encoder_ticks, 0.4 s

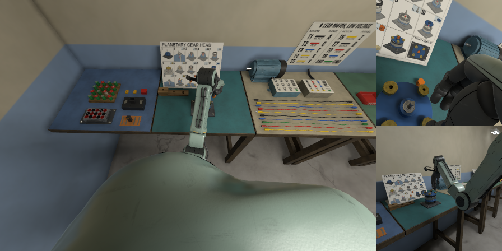R joints 30 26 108 -15 -99 17, 586 -335 1036, 0 -1 -100, 58 -81 0, 28, tips 19 33 149, 31 80 150, 8 80 150, -13 48 80. Torso joints 688. Base. Camera 94 -23 1652, 48 -17 -86, -33 -94 0
2393,2347,3277,1881,918,2240,28,19,33,149,31,80,150,8,80,150,-13,48,80,688,0,0,2048

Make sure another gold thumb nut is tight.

2434,2365,3265,2010,934,2088,28,19,33,149,30,81,150,8,80,150,-13,48,80,688,0,0,2048
